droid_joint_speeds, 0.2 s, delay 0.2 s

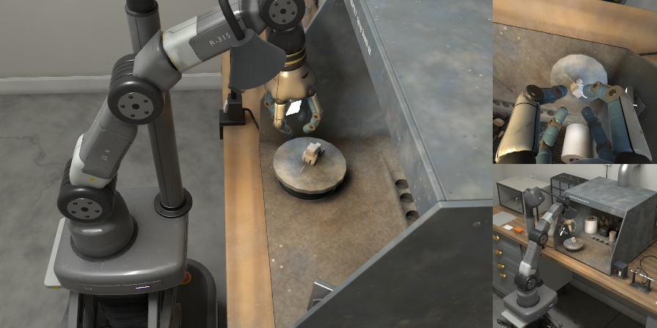R joints -92 22 42 -5 107 -55, 27 398 145, 8 16 -98, -82 57 3, 32, tips 0 -23 123, 23 0 123, 0 23 123, -23 0 123. Torso joints 20. Camera 664 280 737, -68 4 -74, 5 100 1

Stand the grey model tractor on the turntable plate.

done
